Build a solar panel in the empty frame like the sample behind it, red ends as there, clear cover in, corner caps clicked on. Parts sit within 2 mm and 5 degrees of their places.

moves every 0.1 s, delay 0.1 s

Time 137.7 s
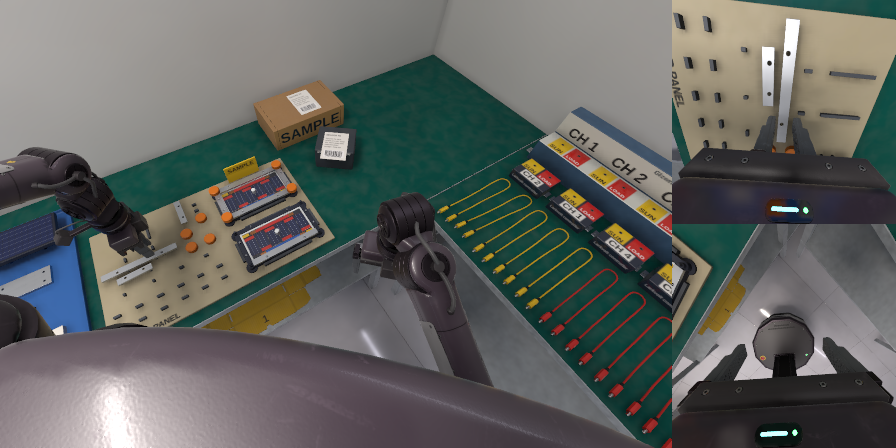C558 R526648310500600500597500478110e554624229 L382669335500600500448500586024e376554276

L501514499
L501509499
L501505498
hold
hold
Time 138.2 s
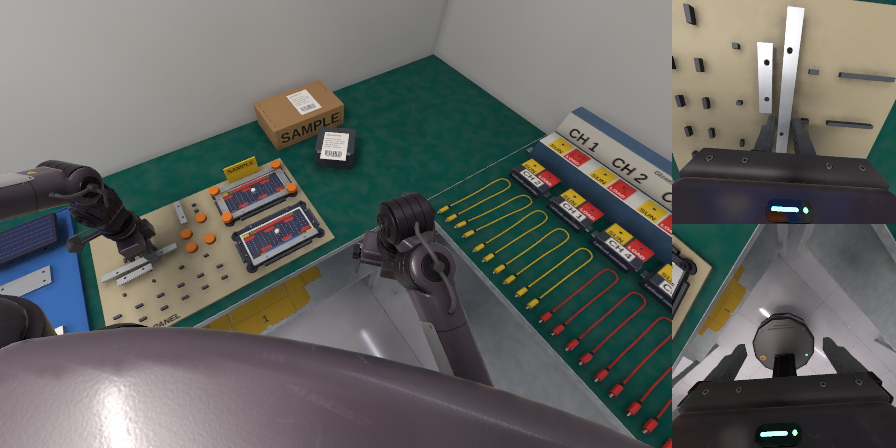C558 R526648310500600500597500478110e554624229 L383676335500600500448500586024e377557279

L500499499501500500486
hold
hold
hold
hold
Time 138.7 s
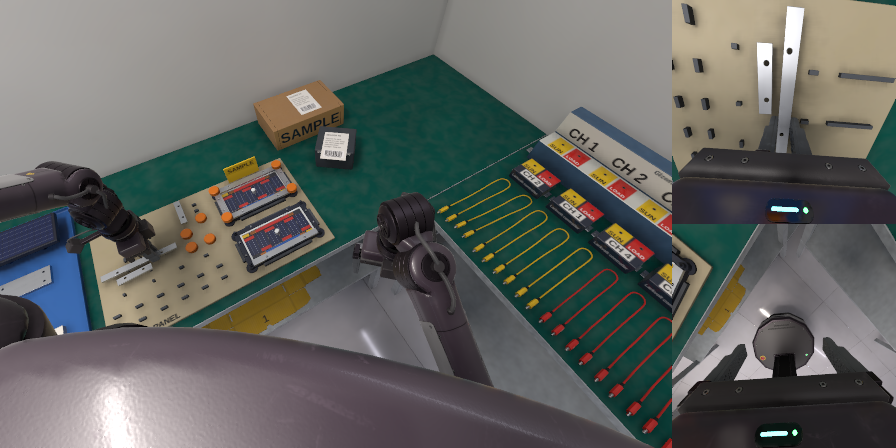C558 R526648310500600500597500478110e554624229 L382676335500600501448500586016e377557278

hold
L501498499500500501493
hold
L501499499500500500500
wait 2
L501494499
L501489499500501500500
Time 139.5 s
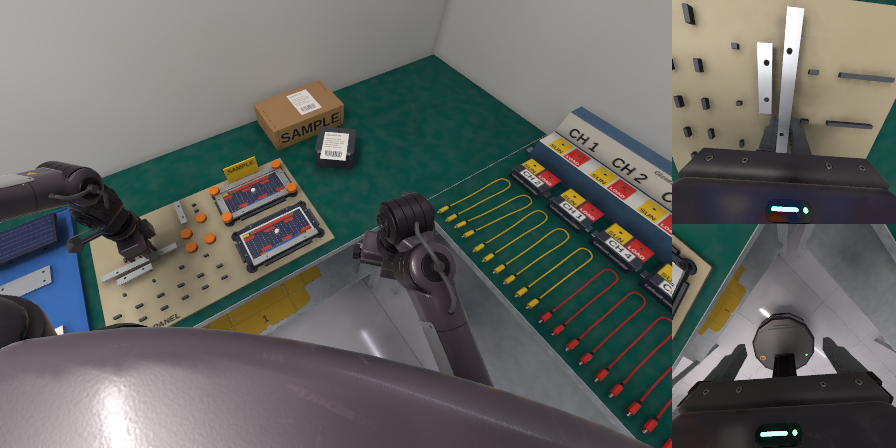C558 R526648310500600500597500478110e554624229 L382676335500600500448500586016e377557278

L504482500500505500500
L508478502500511500500
L514484504500519500500
L521494506500528500500
L525499508500534501500e505502514
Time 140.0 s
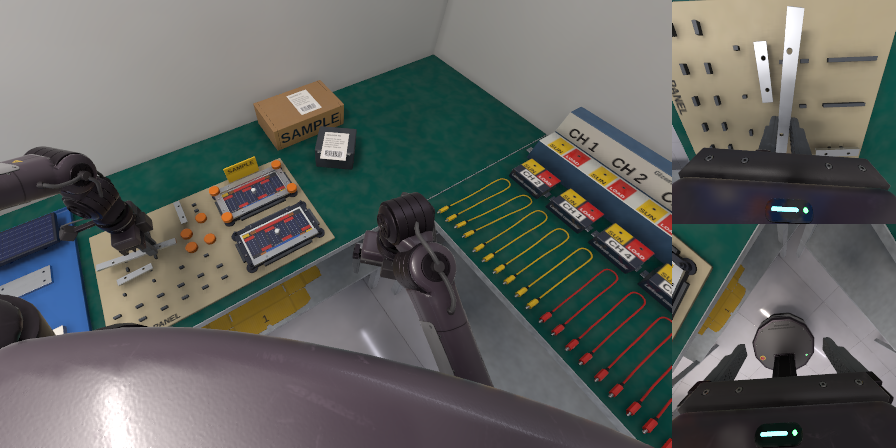C558 R526648310500600500597500478110e554624229 L386668337500600501464500593016e376555276

L528499509500538501500e507502516
L529498510500540500500e508503517
L529499508500540500500e508503516
L528498509500539500500
L528497509500539500500
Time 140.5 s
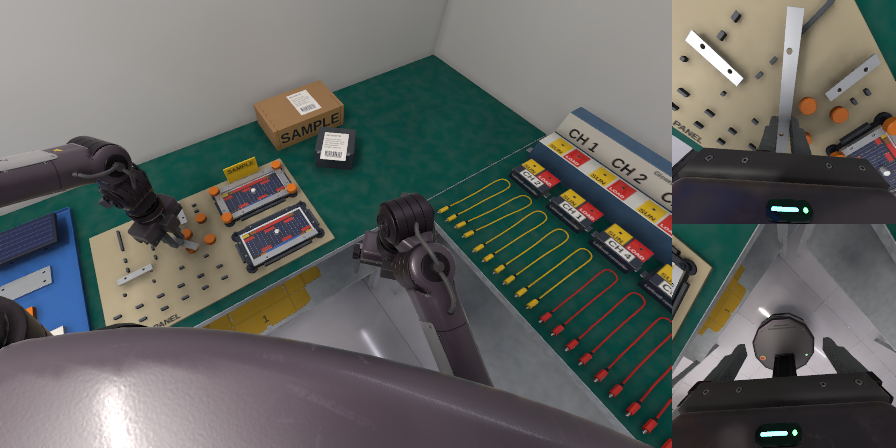C558 R526648310500600500597500478110e554624229 L401668342500600500536500593016e380556284

L529496509500540500500
L529495509500540500500
L528496509500540500500
L528498509500540500500e514500520
L528499509500539500500e515499520
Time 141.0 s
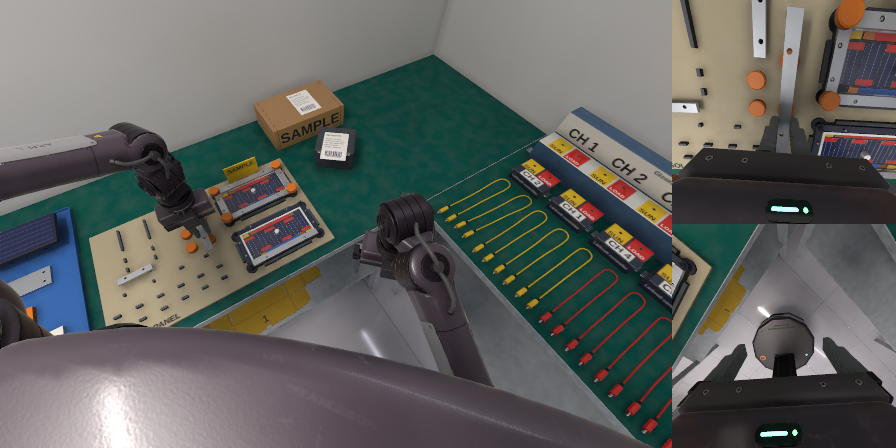C558 R526648310500600500597500478110e554624229 L416667347500600500591500542016e385558293

L529498509501539500500e516500520
L529498509500540500500
L529499509500540500500
L528501509500540499500
L528502508500539499500
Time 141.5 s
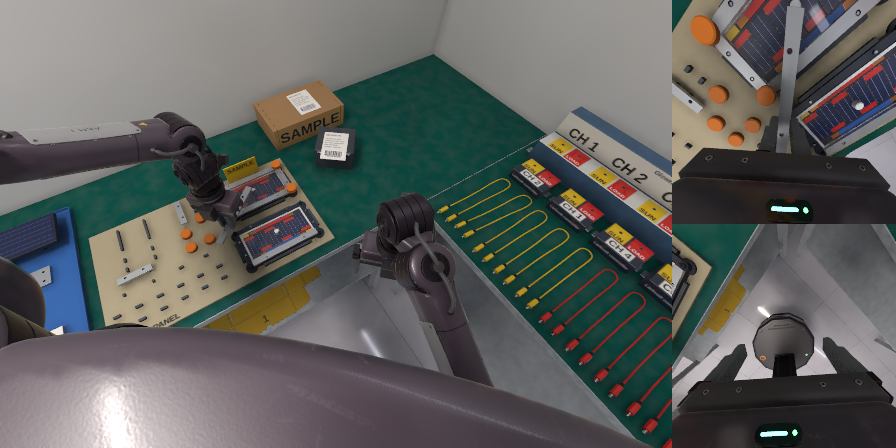C558 R526648309500600500597500478110e554624229 L432666353500600500594500466016e394557303

L526501507501536500500
L522500507501531500500
L516500505500522500500
L510500502500514500500
L505502500500507500500
